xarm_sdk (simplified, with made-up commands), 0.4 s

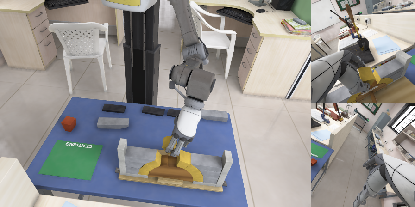R 489 -376 495, 0 0 -100, 100 0 0, 104, tips 9 -10 133, 25 112 135, 7 113 135, -11 113 131. L 666 490 196, 4 -25 -97, -97 -25 2, 42, tips 14 -21 134, 26 -79 136, 6 -79 135, -11 -47 60. Base. Camera 1141 606 799, -70 -27 -66, -39 92 4
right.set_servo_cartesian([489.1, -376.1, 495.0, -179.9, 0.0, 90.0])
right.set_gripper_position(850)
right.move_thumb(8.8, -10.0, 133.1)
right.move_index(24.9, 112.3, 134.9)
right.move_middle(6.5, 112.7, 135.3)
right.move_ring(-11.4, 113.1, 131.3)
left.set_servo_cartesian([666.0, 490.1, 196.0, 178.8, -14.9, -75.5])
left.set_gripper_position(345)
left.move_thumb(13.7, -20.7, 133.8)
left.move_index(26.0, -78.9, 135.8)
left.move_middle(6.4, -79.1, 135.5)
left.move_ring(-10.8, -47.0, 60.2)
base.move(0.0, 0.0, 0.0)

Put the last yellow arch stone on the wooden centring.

right.set_servo_cartesian([488.3, -375.8, 495.4, -179.8, 0.0, 90.0])
left.set_servo_cartesian([680.5, 481.6, 149.1, 179.1, -20.2, -73.1])
left.set_gripper_position(225)
left.move_thumb(14.7, -44.6, 128.8)
left.move_index(24.6, -66.9, 133.3)
left.move_middle(6.4, -67.6, 132.3)
left.move_ring(-10.8, -46.4, 60.0)
base.move(0.1, 0.0, 0.0)
